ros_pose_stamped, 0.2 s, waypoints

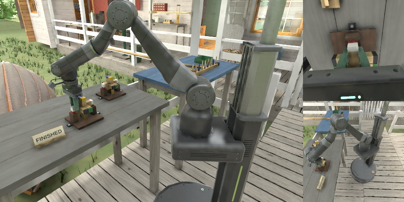R 662 -98 931, 0 0 -100, 77 -64 0, 22. Base. Camera 231 778 1404, 4 -90 -44, -100 -5 0
pose: {position: {x: 0.6621, y: -0.0980, z: 0.9305}, orientation: {x: -0.905, y: -0.425, z: -0.002, w: 0.002}}
gripper: {position: 0.0223}
base: {forward: 0.0000, left: 0.0000, turn_left: 0.000}

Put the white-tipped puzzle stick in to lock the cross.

pose: {position: {x: 0.6620, y: -0.0980, z: 0.9311}, orientation: {x: -0.905, y: -0.425, z: 0.000, w: 0.001}}
gripper: {position: 0.0393}
base: {forward: -0.0004, left: 0.0001, turn_left: 0.000}
